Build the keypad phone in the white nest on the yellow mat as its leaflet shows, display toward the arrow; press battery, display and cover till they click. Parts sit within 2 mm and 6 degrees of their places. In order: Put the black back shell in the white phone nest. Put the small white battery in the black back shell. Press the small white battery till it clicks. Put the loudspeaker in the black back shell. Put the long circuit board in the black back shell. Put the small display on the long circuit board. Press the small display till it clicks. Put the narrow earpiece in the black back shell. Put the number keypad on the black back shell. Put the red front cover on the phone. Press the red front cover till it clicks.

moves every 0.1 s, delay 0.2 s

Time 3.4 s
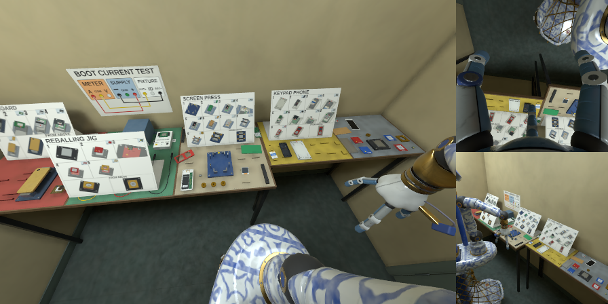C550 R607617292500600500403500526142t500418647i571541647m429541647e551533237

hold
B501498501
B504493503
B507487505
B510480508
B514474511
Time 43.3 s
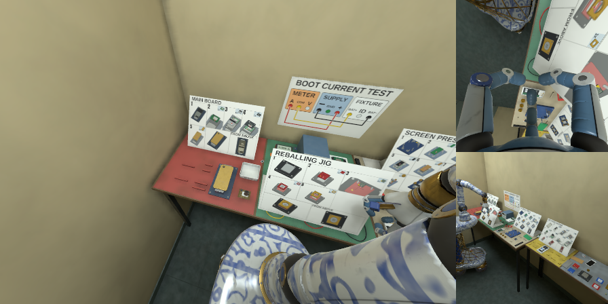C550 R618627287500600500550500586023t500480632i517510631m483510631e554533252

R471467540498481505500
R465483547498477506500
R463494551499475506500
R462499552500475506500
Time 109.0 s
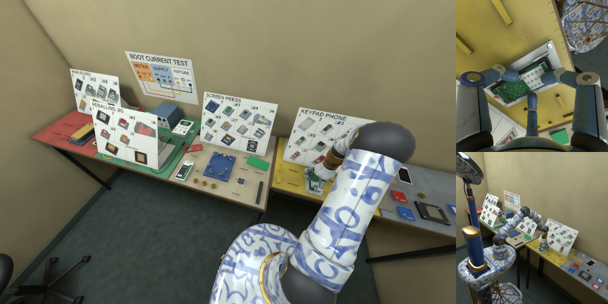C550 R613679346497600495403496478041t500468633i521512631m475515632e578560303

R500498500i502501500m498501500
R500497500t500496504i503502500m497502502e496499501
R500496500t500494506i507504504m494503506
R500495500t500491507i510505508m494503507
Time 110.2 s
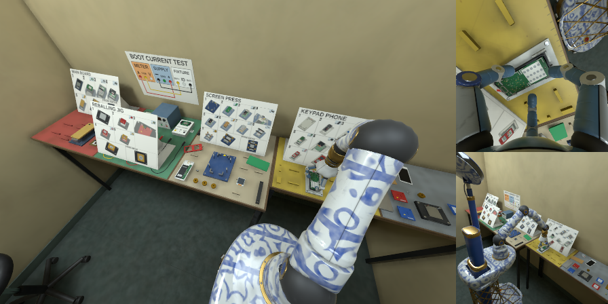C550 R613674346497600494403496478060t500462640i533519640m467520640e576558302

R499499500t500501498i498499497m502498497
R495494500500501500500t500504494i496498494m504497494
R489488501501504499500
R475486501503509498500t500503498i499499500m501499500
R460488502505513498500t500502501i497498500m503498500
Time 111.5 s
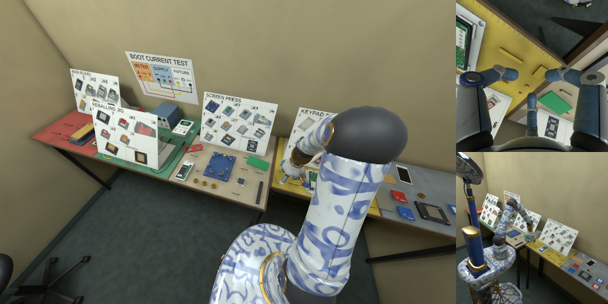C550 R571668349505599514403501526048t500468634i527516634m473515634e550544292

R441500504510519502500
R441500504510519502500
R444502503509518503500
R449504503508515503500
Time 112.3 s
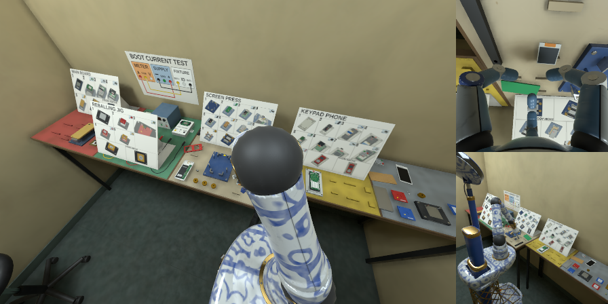C550 R525669353512593534429484569049t500467634i528516634m472516634e513546282

R497505500
hold
hold
hold
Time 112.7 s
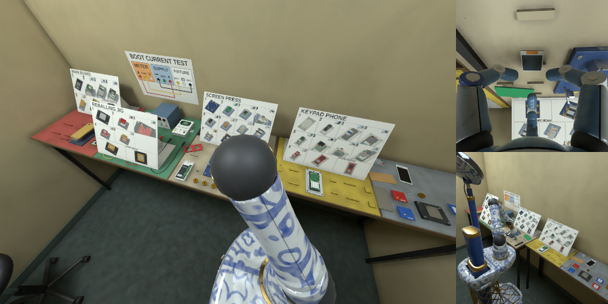C550 R520673353513592537434480572049t500467634i528516634m472516634e507549282

hold
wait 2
R501506501501501500500
R501512502
R501514502501500501500
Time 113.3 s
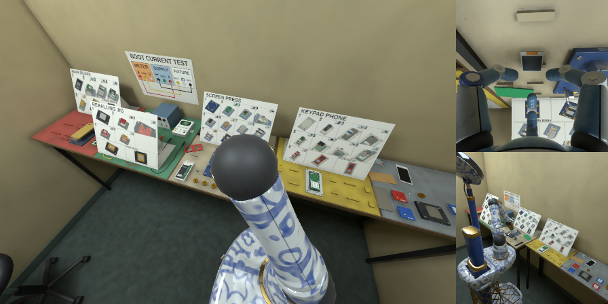C550 R520673353513592537434480572049t500467634i528516634m472516634e508549282

R501512501501500501500
R501509500
R500506500
hold
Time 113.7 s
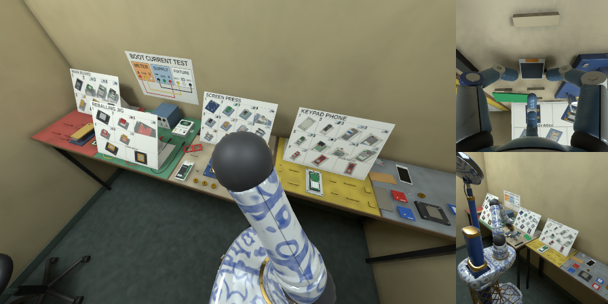C550 R520678354512592538434479572049t500467634i528516634m472516634e507552287

hold
hold
hold
R500500500
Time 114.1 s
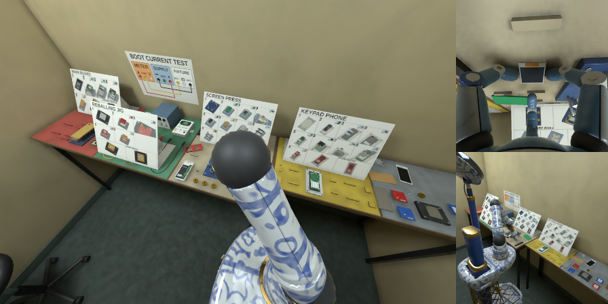C550 R520680354512592538434479572049t500467634i528516634m472516634e507553288

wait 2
R500500499501499500500t500505499i496498499m504498499
R500500499501499499500
Rt500504499
Ri497498499m504498499
Rt500497501m502499499
Rt500499500i496497498m504498498
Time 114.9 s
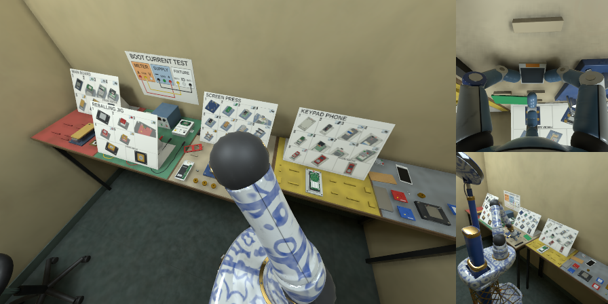C550 R520680354513591539434478572042t500471633i525515633m475515633e506553288

Rm503498498
Rt500503498i494496498m505497498
R500499500t500504498i495497499
R500496500
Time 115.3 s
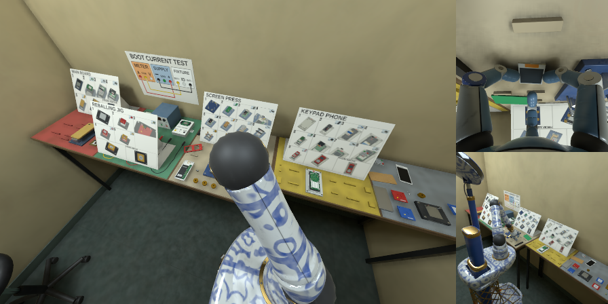C550 R520680354513591539434478572039t500470633i523514632m478513632e506553288

R500494500i497496498
R500491499m501499500
R501488500i498495498
R507483500
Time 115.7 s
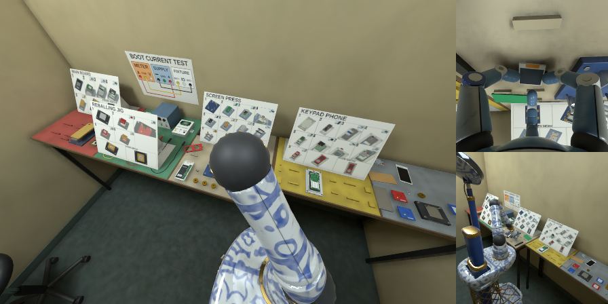C550 R520679353513591539434478572035t500470633i521515633m482511630e506552287

R515480501499500501500
R531481502498500501500
R546486504496499501500
R556491504495499501500
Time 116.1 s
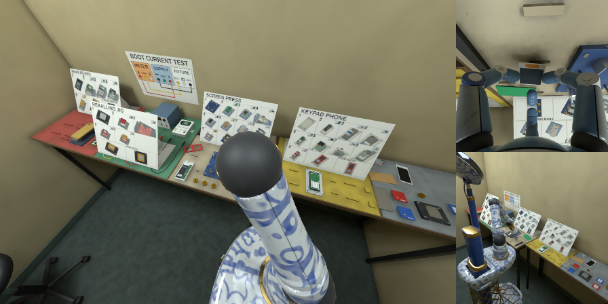C550 R523672353512591539434478572034t500470633i522514633m482510630e511548283

R559496504495500501500
R560498504495500502500
R561499504495499502500e544500512
R561500503495499502500e539503511
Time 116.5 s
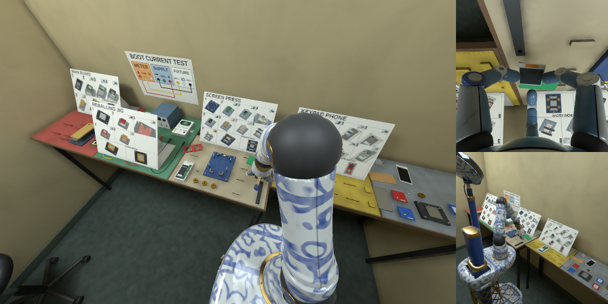C550 R548668355510594532433482572034t500470633i522514633m482510630e536543289

R560500504496500501500e538505511
R560499504496500501500i498494498e536507510
R560500503495500501500e533509510
R561500503495500501500e532512511
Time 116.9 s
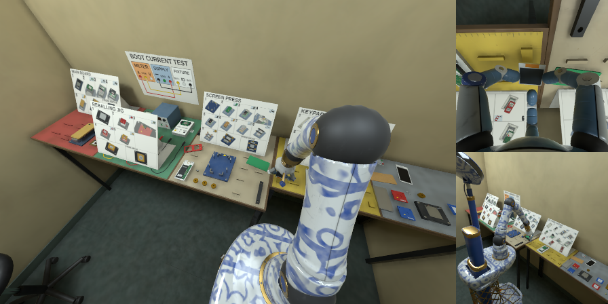C550 R571668356508596527433485573034t500470633i522514633m482510630e548544292

R560500504496499502500e531514512
R556502504496499501500e529516512
R551504503496500501500e527517512
R541507502
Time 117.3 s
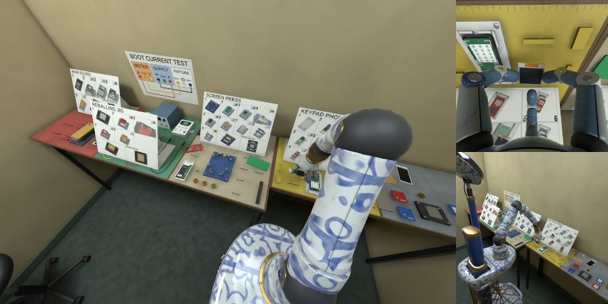C550 R597668358505598520432489573035t500470633i522513633m482510630e563549297

R531509502499500500500
R519510501499500500500
R509509501
R502505500
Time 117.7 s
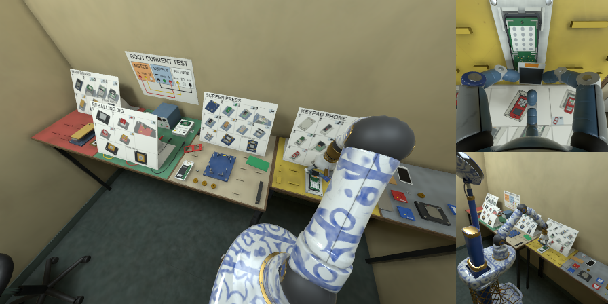C550 R615671358503599515432491573035t500470633i522513633m482510630e573556302

R500501500
hold
hold
hold
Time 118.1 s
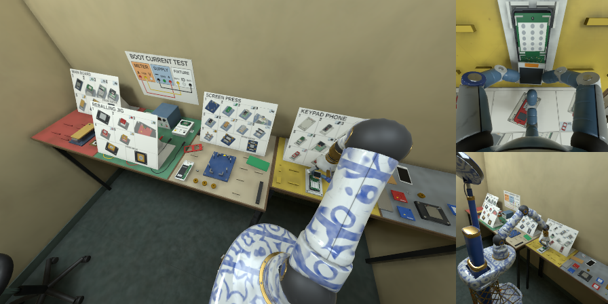C550 R618673359503599515432492573035t500470633i522513633m482510630e575558303

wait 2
R499504500497497500500
R498508500494495500500
R498510500495495500500
R498509500497497500500
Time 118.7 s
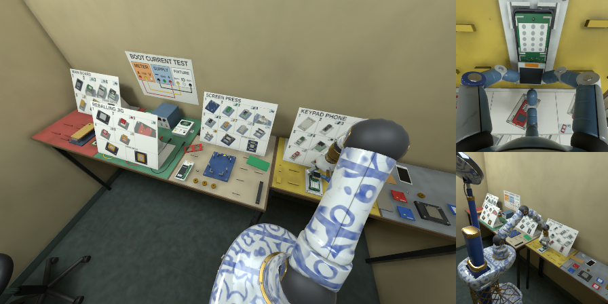C550 R617675359503599512430494571035t500470633i522513633m482510630e575559304

R499507500
R500505501
R500502500500500500500
hold
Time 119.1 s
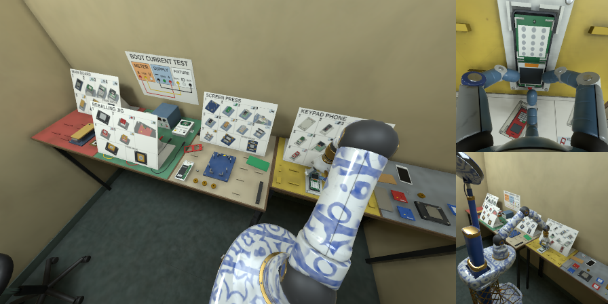C550 R617678359503600508428497569035t500470633i522513633m482510630e575562307

R500500500
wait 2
R500501500t500502499i497496498
Rt500501500i499499500
Rt500499501i501500500
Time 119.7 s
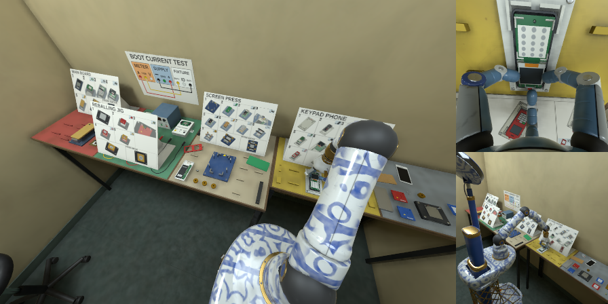C550 R617679359503600508428497569035t500470633i522513633m482510630e575563307

R500500500i501501500m499501500
R500499500t500498503i502501500m498501500
R500498500499500500500t500497504i503501500m497502500
R500496500496500501500i503501500
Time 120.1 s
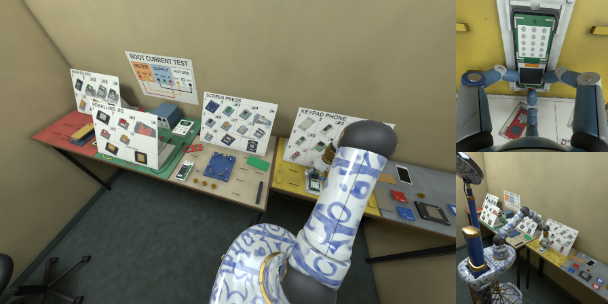C550 R617678359503600508428497569036t500469634i523514633m482510630e575563307

R500494500493500502500m498501500
R500495500494500502500t500500499i503502500m496502500
Rt500500498m493504502
Rt500501497
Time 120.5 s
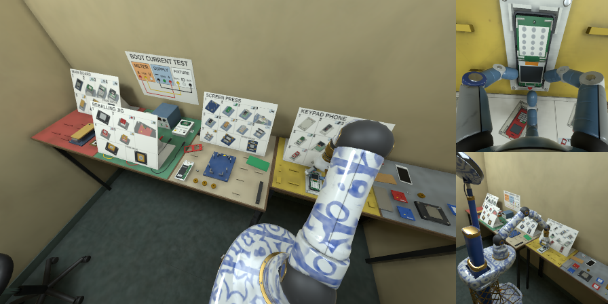C550 R617677358501600502428499569042t500466637i526515633m480512630e575564309

Rt500501497m495503502
Rt500503498i498498500m502499501
R500500499t500508498i493496499m508495500
R500500497t500511499i490494499m510494500
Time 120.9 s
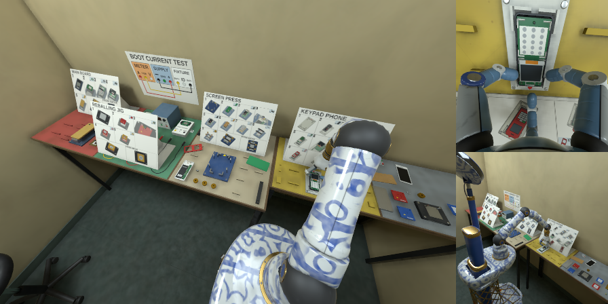C550 R616676358500600500428500569048t500467634i528516633m473515632e575564309

R500500496i491495500m505497500
R499500497i496497500m504498500
R499500497t500503500i497498500
R500500497t500498500i500500499
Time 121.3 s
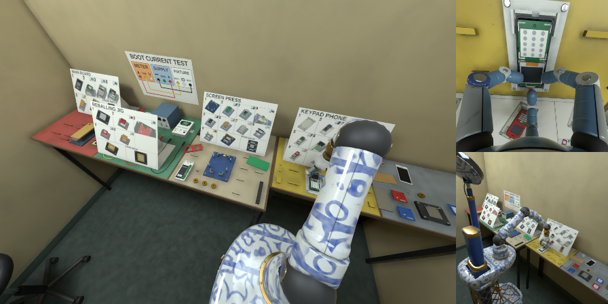C550 R616677357500600500428500569029t500477633i520512632m481511633e575564309

R500500496t500499500i498499500
R499501496t500499500m501499500
R499501496
R500500497t500501500
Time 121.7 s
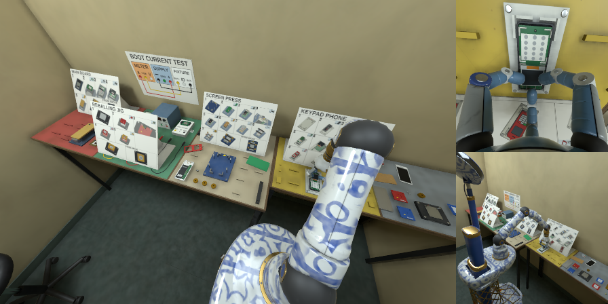C550 R616677356500600500428500569026t500478633i518510632m483510633e575563308

R500502498
R500504499t500502500
R500506500m500501500
R500505500
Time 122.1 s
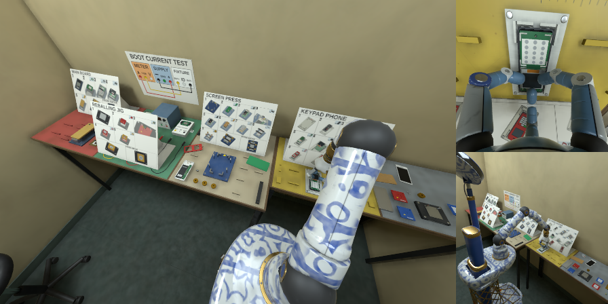C550 R616677355500600500428500569024t500479633i517509633m483509633e575563308

R500506500
R499507500
R499507500i501500501m499500501
hold
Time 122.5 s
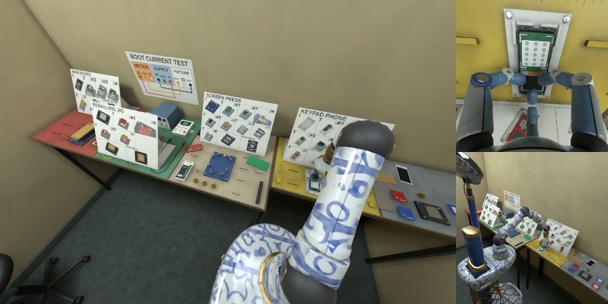C550 R616679355501600500428500569022t500480632i516509632m484510632e575563309

hold
Ri500500501
Rm500500501
hold
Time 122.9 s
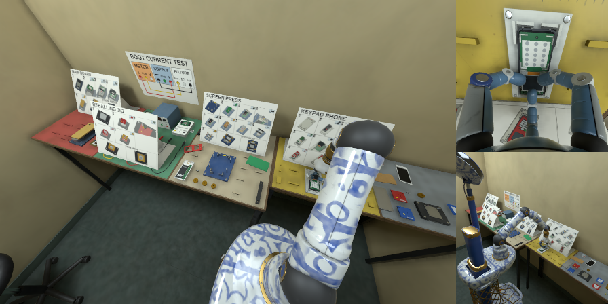C550 R616679355501600500428500569022t500480631i516509631m484510631e575564309

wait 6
R499499500t500499501m499500501
R499491500i501501501m498500501
R499482498i502501501m498501501
R499478495
R497482489
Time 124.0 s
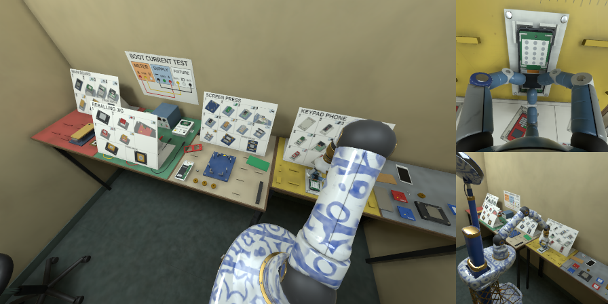C550 R616676355500600500428500569023t500480632i516510632m483510632e575563308

R495489484t500499500
R495495485
R497498489
R499500495
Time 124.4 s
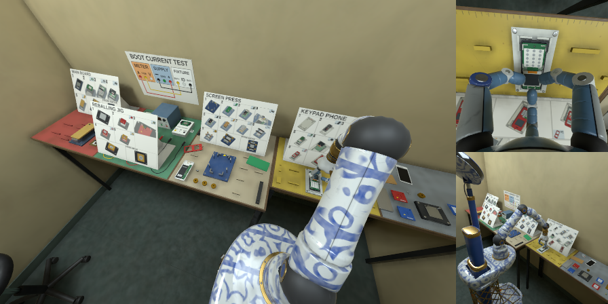C550 R614670349501600500428500569025t500479632i518510633m482510633e572556302

hold
hold
hold
B500497500
B499488499
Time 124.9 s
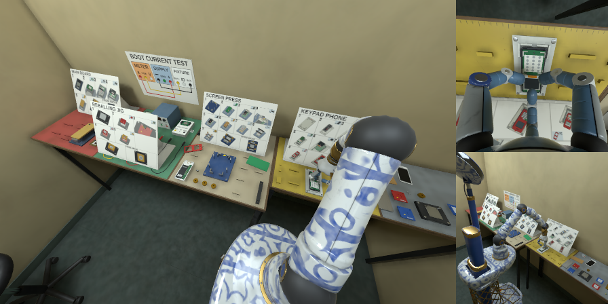C550 R614670347500600500428500569025t500479632i518510633m482510633e572555301

B498476498
B496465498
B496458498
B496457498
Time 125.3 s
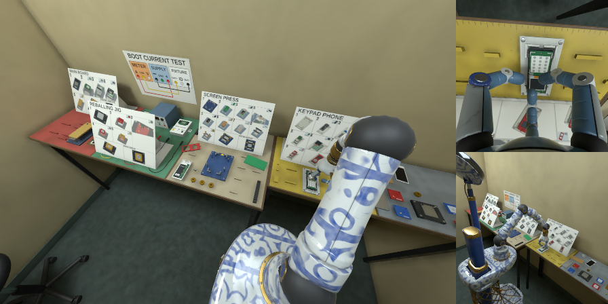C550 R614670347501600500428500569025t500479632i518510633m482510633e572555301

B496460498
B497467498
B498478498
B499490499
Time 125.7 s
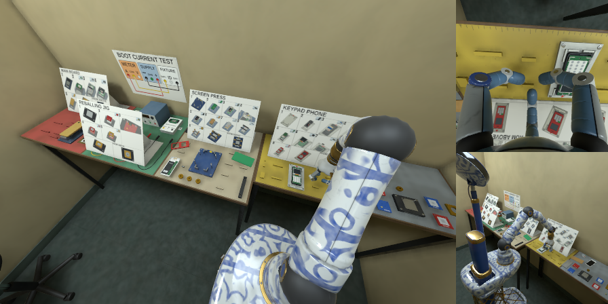C550 R614670348500600500428500569025t500479632i518510633m482510633e573555301

B502493500
B506486499
B510476498
B513466498
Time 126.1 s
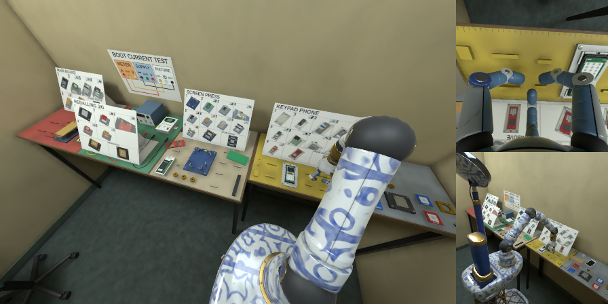C550 R614669348500600500428500569025t500479632i518510633m482510633e573555301

B516458498
B520451497
B522446497
B524441497
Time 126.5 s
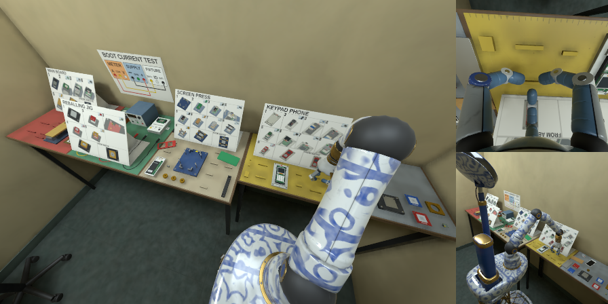C550 R614670348500600500428500569025t500479632i518510633m482510633e573555301

B525437496
B525436496
B525437496
B524439497
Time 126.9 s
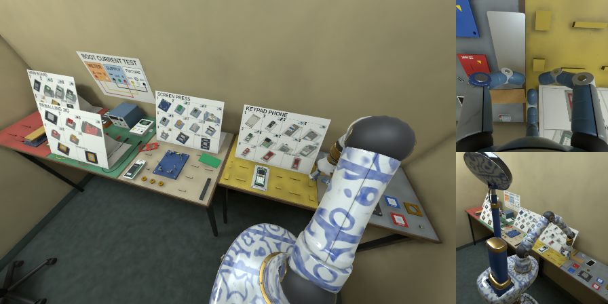C550 R614670348500600500428500569025t500479632i518510633m482510633e572555301

B523442497
B521448497
B518454497
B515462498
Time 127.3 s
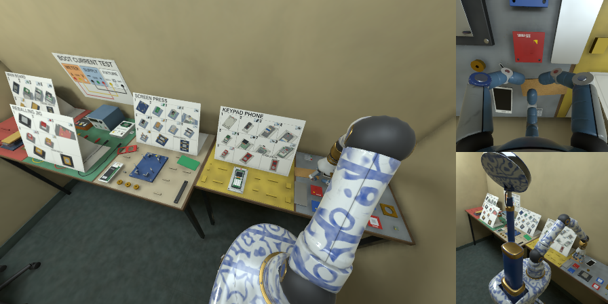C550 R614670347500600500428500569025t500479632i518510633m482510633e572555301

B512470498
B508480499
B504490499
hold
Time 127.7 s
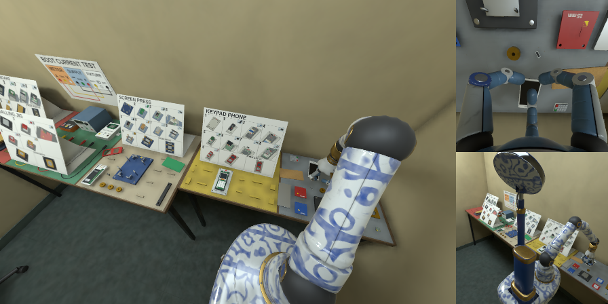C550 R614670347500600500428500569025t500479632i518510633m482510633e573555301

hold
hold
R498502498499500504500
R494504497497499509500
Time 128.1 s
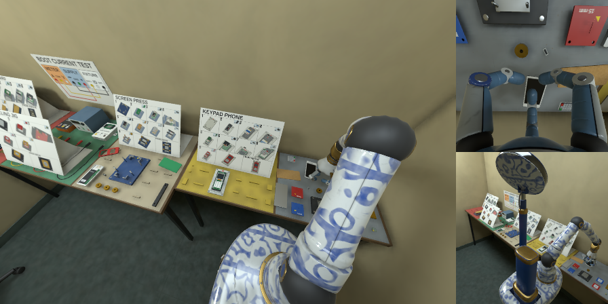C550 R614670348500600500428500569025t500479632i518510633m482510633e572555301

R491506495496499514500
R488507494495499517500
R488508493495499517500
R490509494496499515500
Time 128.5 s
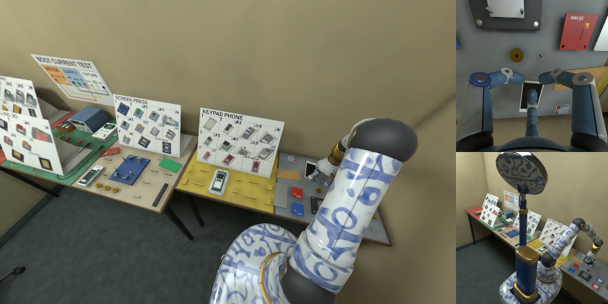C550 R611671346489599496428494569025t500479632i518510633m482510633e576558302

R494509496497499510500
R498508499499500505500
R499505500500500502500
hold
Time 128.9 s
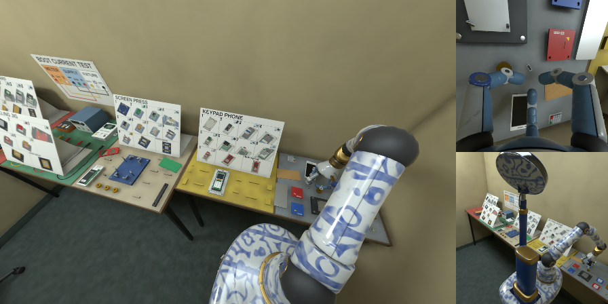C550 R606675344468594489429484568025t500479632i518510633m482510633e584565304

hold
hold
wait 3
R496505494500501500500
R491511489
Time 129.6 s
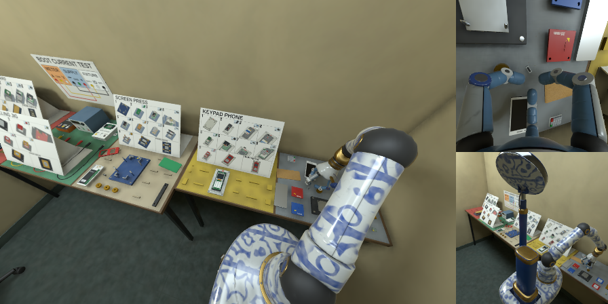C550 R606676344467594490429483568025t500479632i518510633m482510633e585565304

R492513490500501500500
R495512494
R497509497500501500500
R498506499
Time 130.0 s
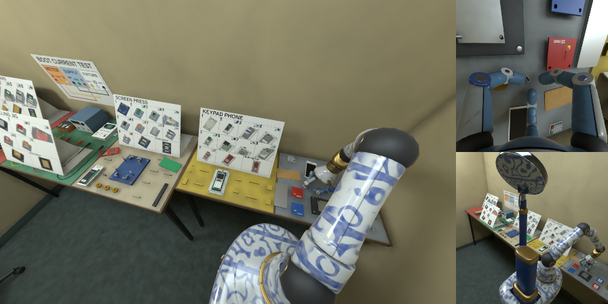C550 R604680340467594490430483569025t500479632i518510633m482510633e585565304

hold
Rt500500501m499500501
hold
hold
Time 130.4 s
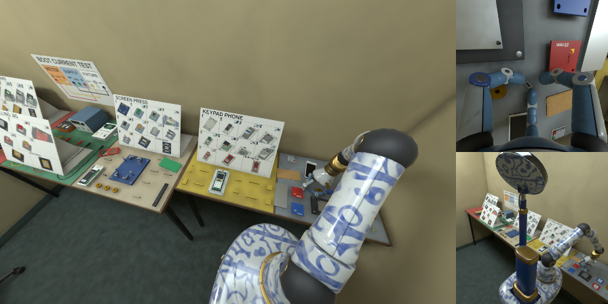C550 R603682340467594491430483570025t500479632i518510633m483511632e585566304

Rm498500501
Rt500499502
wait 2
R499501501t500504501i496498500m503497501
R499500501500499500500
Ri496497500m504497500
Rt500504500i496497500m504497500
Rt500504500i496498500m505498500
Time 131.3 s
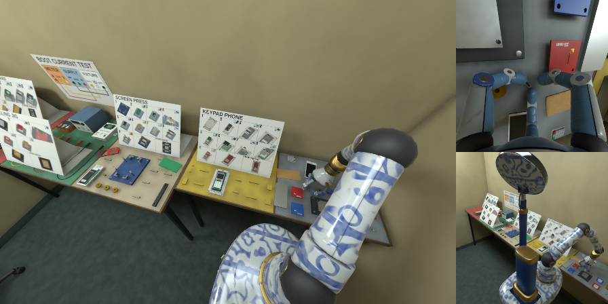C550 R603682340468594490430483569019t500482633i515509633m484509633e585565304

R499500500t500500499i499500499m501499499
Rt500501498i498499498m503497497
Rm503496496
Rt500503498i497498498m504496497
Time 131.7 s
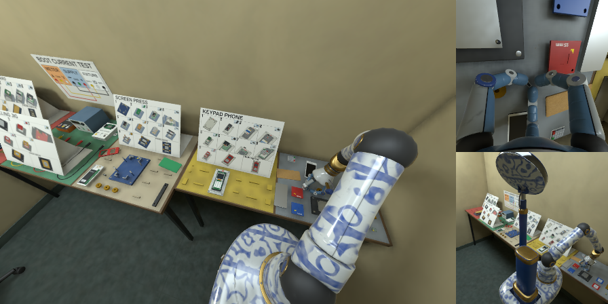C550 R603682340468594490430483569014t500483633i512507632m487509633e585565304

R500497500m503496498
R500494500
R500491500t500503499m501496499
R500488500i501500501
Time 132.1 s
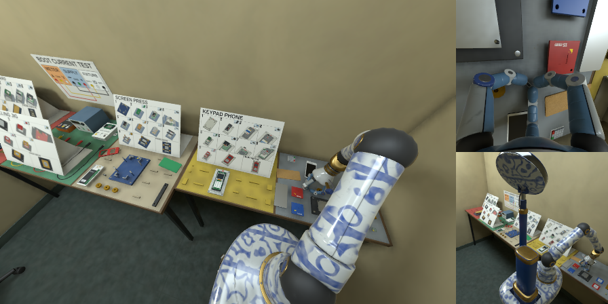C550 R603682340468594490430483569012t500483633i509505630m488509632e585565304

R495482500500498500500
R487476499500496500500
R470477499500493500500
R453481499500489499500
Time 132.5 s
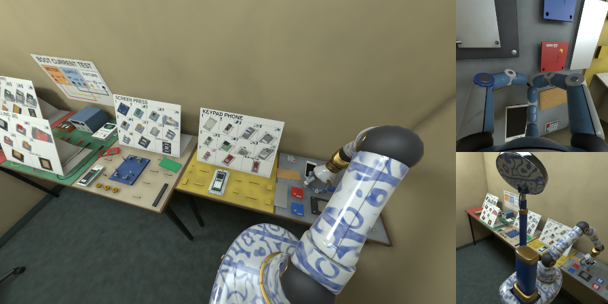C550 R601675340468594490429483568013t500483633i510505631m487508633e583562302

R443488500501486499500
R440495501501485499500e468486498
R439498503500485499500
R438499505500485499500
